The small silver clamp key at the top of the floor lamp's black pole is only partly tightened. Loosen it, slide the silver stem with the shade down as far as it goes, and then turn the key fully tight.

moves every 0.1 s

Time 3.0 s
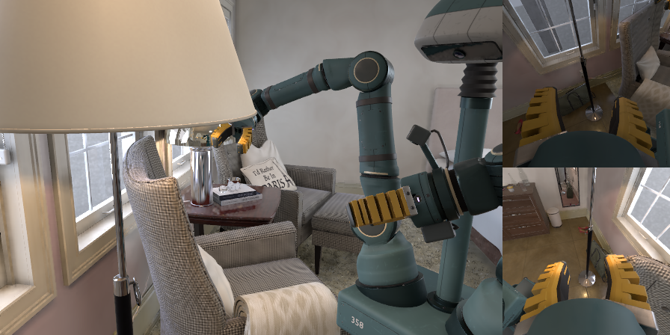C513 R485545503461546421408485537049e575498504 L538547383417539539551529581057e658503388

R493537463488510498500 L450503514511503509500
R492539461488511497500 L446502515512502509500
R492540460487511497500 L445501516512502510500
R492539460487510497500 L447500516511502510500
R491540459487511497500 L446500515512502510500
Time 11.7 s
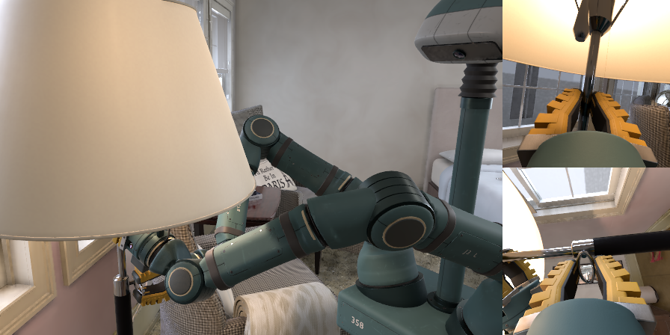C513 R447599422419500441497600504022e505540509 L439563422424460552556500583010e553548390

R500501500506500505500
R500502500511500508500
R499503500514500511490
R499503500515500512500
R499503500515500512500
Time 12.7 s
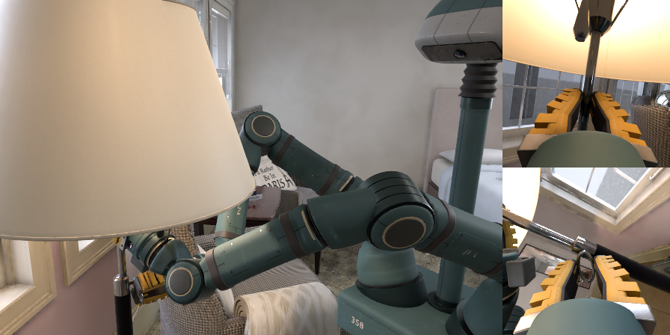C513 R447602423420500440464580548021e505537502 L439563422424460552556500583010e553548390

R498502501515500511500
R498502501515500512500
R498502502516500512500
R498502502516500512500
R498502502515500512500
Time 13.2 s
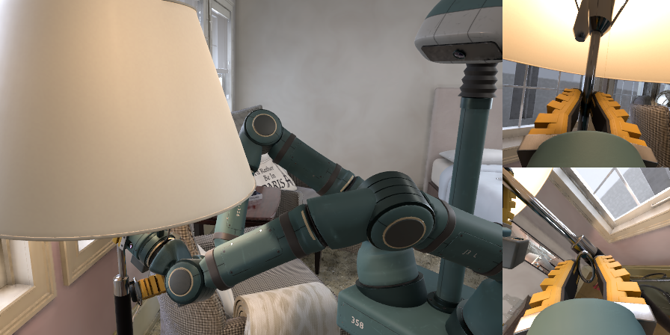C513 R446603424420500441451555567022e506535499 L439563422424460552556500583010e553548390

R498501502515500511500
R498501502515500512500
R498501502515500512500
R498501502515500512500
R498501502515500512500
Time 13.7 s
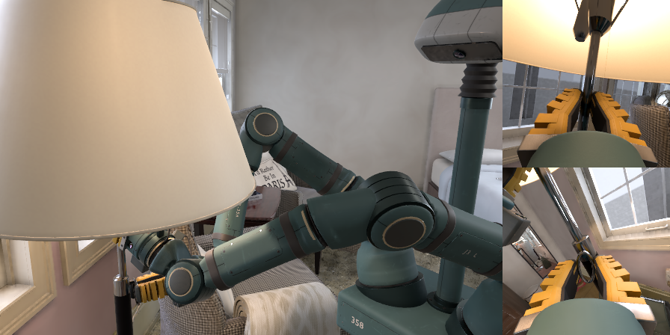C513 R445604425420500441442525578022e506534496 L439563422424460552556500583010e553548390

R498500502515500511500e501499498
R498500502513500510500
R498500501511500509500
R498500501508500507500
R499500501506500505500
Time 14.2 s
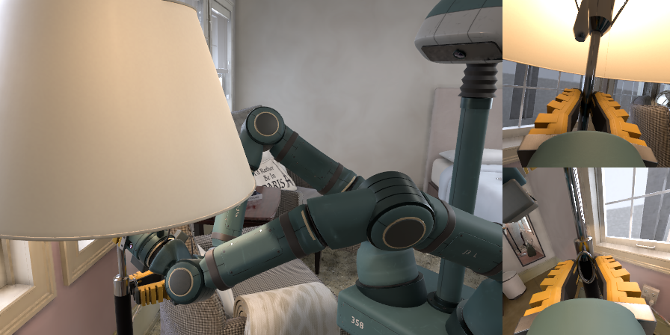C513 R444604426420500441441499580022e507533495 L439563422424460552556500583010e553548390

R499500500
hold
hold
L499500500500500500500
hold
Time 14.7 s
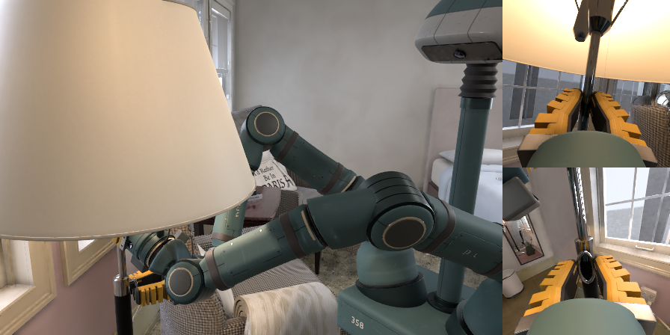C513 R444604426420500441441496580022e507533494 L439563422424460552556500583010e553549390

hold
hold
R499500500502500502519 L500501500500500500520
hold
hold
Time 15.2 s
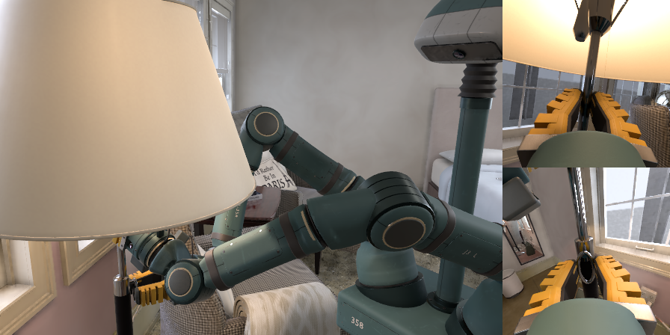C513 R444604426420500440440496580023e507533494 L439563422425460552556500583012e553548390

hold
hold
hold
R502500502501500500540 L501502499500500500540
R506500505500500500540 L505507497500500499540
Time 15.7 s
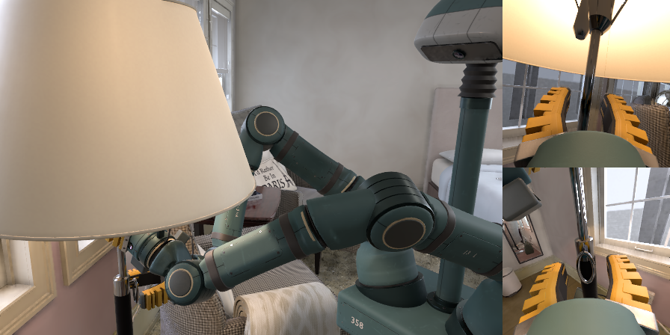C513 R444604427420500440441494580067e507533494 L439563422424460552556500583058e553549390

R511500509500500500532 L511511493499500499540
R517500512 L516511489499500499519
R521500516 L521511486
R527500521 L526513483
R531500524 L530515481
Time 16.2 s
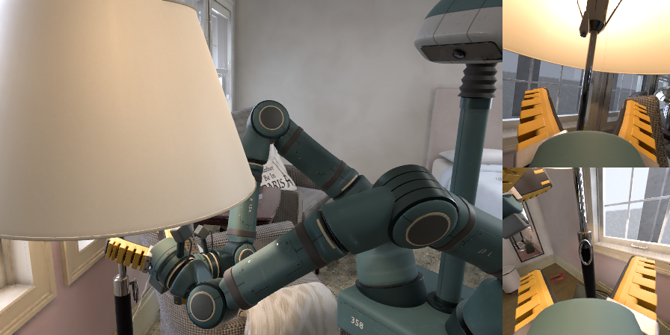C513 R456604435420500441441494580087e510529498 L450570415424461552556500583087e558544383

R532500524 L531515480e513490485
R530500523 L530515481
R523500518 L523512485
R515500512 L515508490
R507501505 L506504495
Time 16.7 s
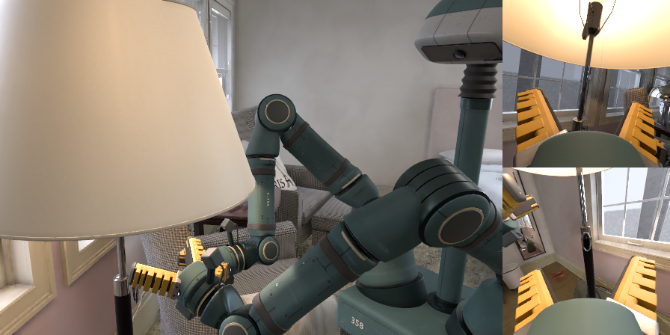C513 R468604444420500440441494580087e515525503 L462576407424461552556500583087e563540376

hold
hold
hold
hold
hold
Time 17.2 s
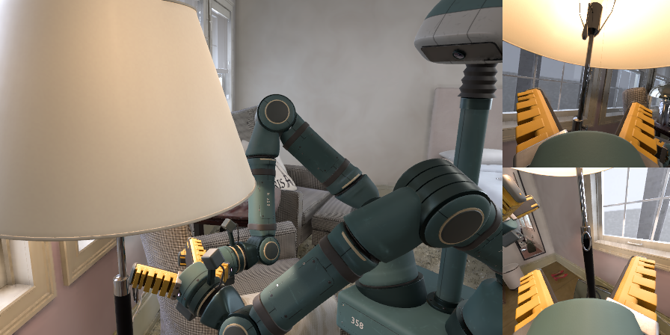C513 R468604444420500440441494580087e515525503 L462576407424461552556500583087e563540376

hold
hold
hold
hold
hold
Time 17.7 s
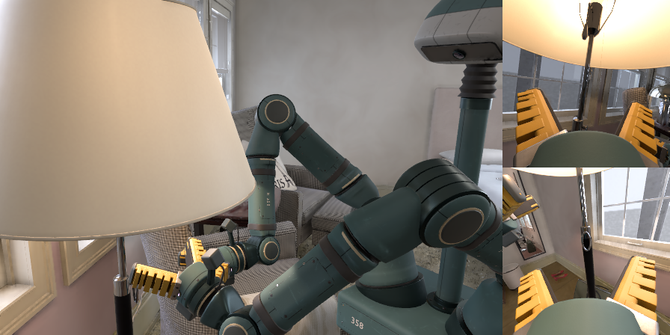C513 R468604444420500440441494580087e515525503 L462576407424461552556500583087e563540376

done
